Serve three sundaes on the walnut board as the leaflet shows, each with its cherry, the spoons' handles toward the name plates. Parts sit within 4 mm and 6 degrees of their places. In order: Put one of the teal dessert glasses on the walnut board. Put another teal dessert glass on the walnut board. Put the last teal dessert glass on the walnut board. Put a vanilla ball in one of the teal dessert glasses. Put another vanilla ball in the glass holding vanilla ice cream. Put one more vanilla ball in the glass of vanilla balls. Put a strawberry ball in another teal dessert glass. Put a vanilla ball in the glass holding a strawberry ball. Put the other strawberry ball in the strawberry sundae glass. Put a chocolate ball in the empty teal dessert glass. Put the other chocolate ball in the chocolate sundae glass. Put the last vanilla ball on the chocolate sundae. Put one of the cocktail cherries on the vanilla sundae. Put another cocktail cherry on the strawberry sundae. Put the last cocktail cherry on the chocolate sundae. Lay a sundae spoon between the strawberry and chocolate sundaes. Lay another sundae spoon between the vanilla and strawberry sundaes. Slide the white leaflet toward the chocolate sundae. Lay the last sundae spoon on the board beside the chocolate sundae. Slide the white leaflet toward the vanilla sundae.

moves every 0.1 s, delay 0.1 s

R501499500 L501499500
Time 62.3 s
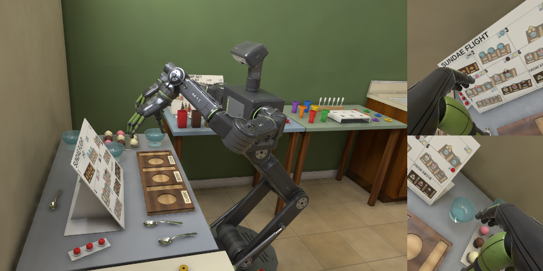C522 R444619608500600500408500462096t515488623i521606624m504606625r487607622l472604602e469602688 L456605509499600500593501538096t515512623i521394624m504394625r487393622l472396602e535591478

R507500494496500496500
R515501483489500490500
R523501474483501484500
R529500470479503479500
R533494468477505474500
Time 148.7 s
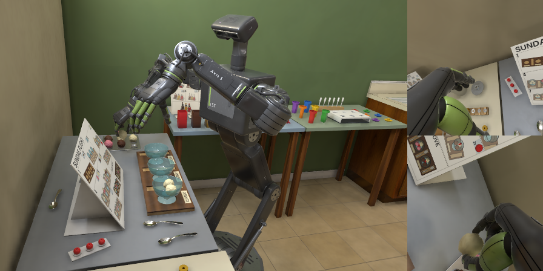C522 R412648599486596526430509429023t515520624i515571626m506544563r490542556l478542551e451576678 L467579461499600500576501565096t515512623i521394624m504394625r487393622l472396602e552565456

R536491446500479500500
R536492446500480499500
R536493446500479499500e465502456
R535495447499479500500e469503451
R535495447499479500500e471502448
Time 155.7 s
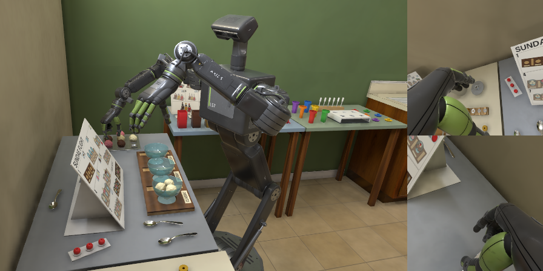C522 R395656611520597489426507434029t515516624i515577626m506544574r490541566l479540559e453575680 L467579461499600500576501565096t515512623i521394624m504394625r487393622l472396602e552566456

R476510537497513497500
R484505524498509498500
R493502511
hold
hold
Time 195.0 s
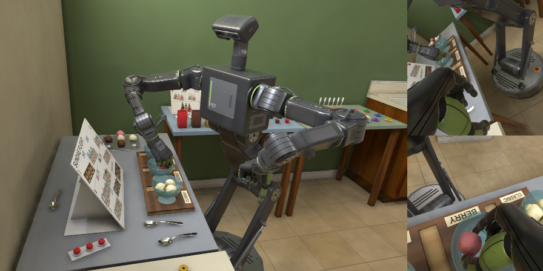C522 R467662554493593536582526450025t515518624i515572626m507545563r490543556l478542551e422591614 L548623447500600499528500404029t515483624i516423625m506456574r490460566l479461559e612571464

hold
Rt500500499i500502500m500499504r500499502l500499501
Rt500501500
R500498501m500499504l500500502
R500490502m500500505r500500502l500500503
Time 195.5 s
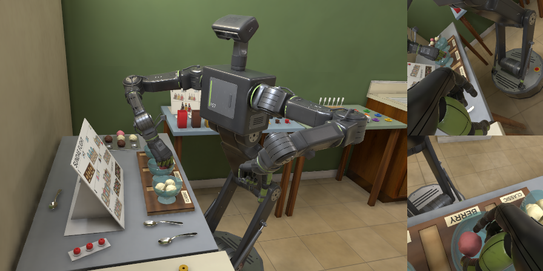C522 R467662555493593536582526450029t515516624i515577626m507544566r490542557l478541552e422591615 L548623447500600499528500404029t515483624i516423625m506456574r490460566l479461559e612571464

R500481504m500500505r501497504l500500503
R495470511499504501500t499499500m500500505r500498506l501497504
R488465520497509501500r500499505l501498503
R476471535495516502500t500499500m500500502l501499503
R467481546493521503500r500500502
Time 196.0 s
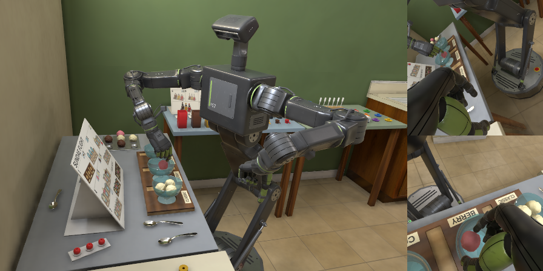C522 R465651558494594535579526444029t515517624i515577626m507543573r490540564l478539557e422586623 L548623446500600500528500404029t515483624i516423625m506456574r490460566l479461559e612571464

R463488552493524504500m499500501r500500502l501500502
R462491552493525505500
R463492551494526506500m500500501l500500501
R463494550495526506500
R463497550495525507500
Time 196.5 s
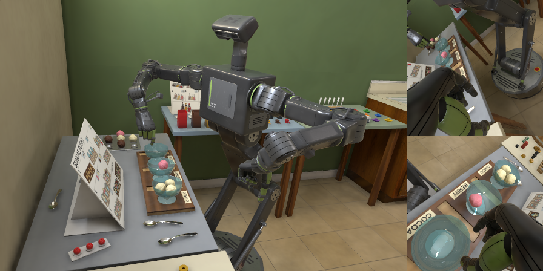C522 R446644583499597523545521413029t515516624i515577626m506543574r490540566l479539560e439578666 L548623447500600499528499404029t515483624i516423625m506456574r490460566l479461559e612571464

R463498550496525508500e551490541
R464501550497525508500e547494532
R465504549497525508500e542495523
R465508547498525509500e535495517
R466513547499525509500
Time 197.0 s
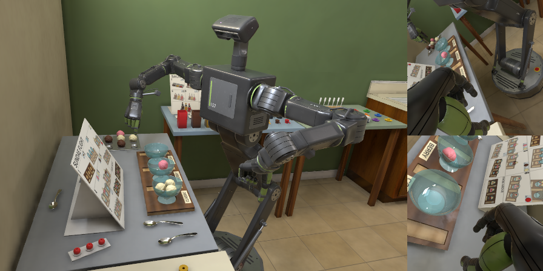C522 R425644609495599515498515401029t515516624i515577626m506543574r490540566l478539560e464573686 L548623447500600499528499404029t515483624i516423625m506456574r490460566l479461559e612571464

R466516545500525509500
R467519544501525509500
R468521542502525509500e505500502
R469522540502524508500e501505501
R474519533502520507500e498507500
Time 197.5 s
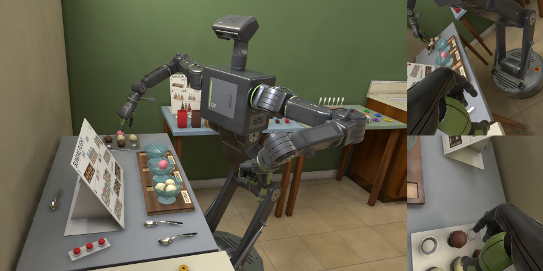C522 R408652630489598518456511411029t515516624i515577626m506543574r490540566l478539560e474571690 L548623447500600499528499404029t515483624i516423625m506456574r490460566l479461559e612571464

R480516524503515506500
R489508513502509504500
R496502504
hold
hold
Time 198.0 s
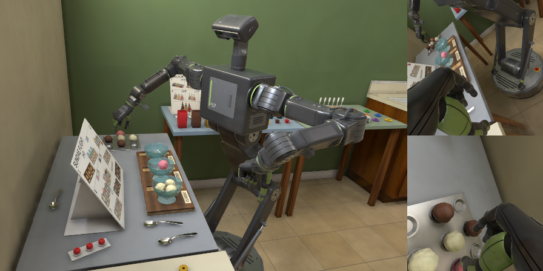C522 R397660644485596525431508428029t515516624i515577626m506543574r490540566l478539560e473574690 L548623447500600499528499404029t515483624i516423625m506456574r490460566l479461559e612571464

hold
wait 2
R501500499
hold
R500499499
hold
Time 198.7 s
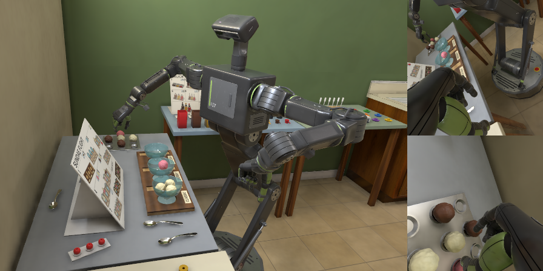C522 R398660644485596525432508428029t515516624i515577626m506543574r490540566l478539560e473574690 L548623447500600499528499404029t515483624i516423625m506456574r490460566l479461559e612571464

hold
R500509499t500495500i500505500
R500519498500500499500
R499524499
R499523500t500499500
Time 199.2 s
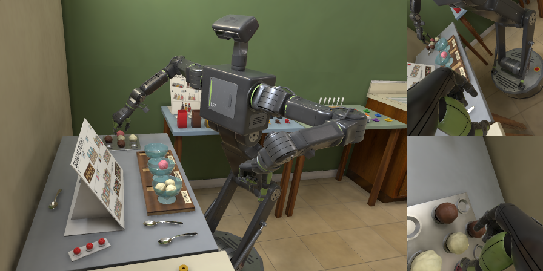C522 R397664643486596525432509428034t515513624i515581626m506543574r490540566l478539560e470575689 L548623447500600499528499404029t515483624i516423625m506456574r490460566l479461559e612571464

R500518500
R501511500
R501505500
hold
hold
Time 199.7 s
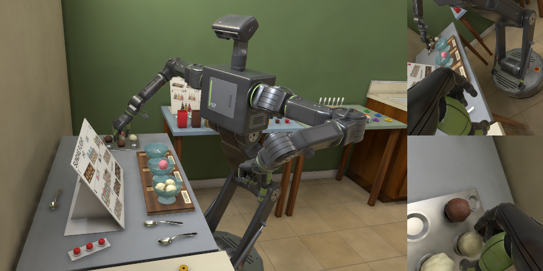C522 R397673643486596525432509428036t515512624i515582626m506543574r490540566l478539560e466577687 L548623447500600499528499404029t515483624i516423625m506456574r490460566l479461559e612571464

hold
Rt500505500i500495500
hold
Rt500505500i500495500
Rt500504500i500494500
Rt500504500
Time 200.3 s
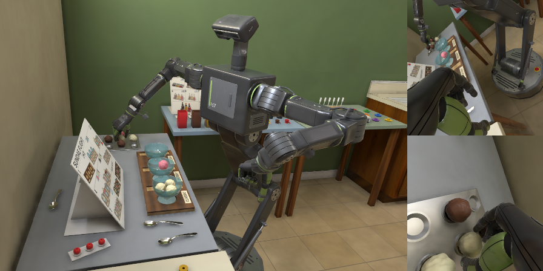C522 R397673643486596525432509428028t515517624i515577626m506543574r490540566l478539560e466577687 L548623447500600499528499404029t515483624i516423625m506456574r490460566l479461559e612571464

Rt500504500i500494500
R500499500t500499500i500494500
Rt500503499i501495499r500500499
Rt500508499i501492498m500500497r500500498l500500498
Rt501514498i501490498r500500497l501500497
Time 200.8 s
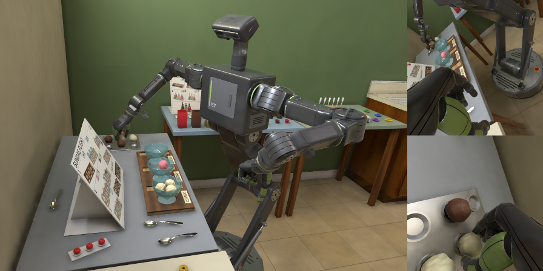C522 R397673643486596525432509428025t515517624i515571626m506543574r490540566l478539560e466577687 L548623447500600499528499404029t515483624i516423625m506456574r490460566l479461559e612571464

R500495500m500500497r500500497
R500486500t501514498i501489498m500500497r500500497l501501497
R501474497500499500500t501512498m500500497r500500497e512494507
R503462492500497500500i502488497m500500497r500500497l500500498e516493507 Le499500500
R506455482500493500500m500500497r500500497l500500498e514492506 Le499500500
